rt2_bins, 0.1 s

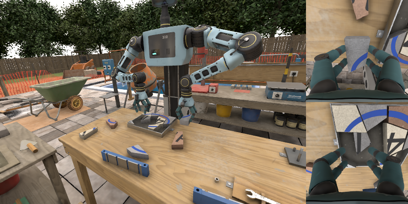R 278 -73 98, 4 3 -100, -2 100 3, 51, tips 19 -33 130, 19 33 131, -19 34 131, -19 -32 131. L 223 216 80, 0 0 -100, 10 -99 0, 44, tips 19 30 130, 19 -30 131, -19 -30 131, -19 28 131. Base. Camera 943 489 458, -77 -54 -33, -55 83 -7

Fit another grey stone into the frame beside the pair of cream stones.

0 144 115 130 135 109 125 124 128 128 128 128 128 128 128 128 128 128 128 128 139 116 130 130 127 126 188 128 128 128 128 128 128 128 128 128 128 128 128 128 128 128
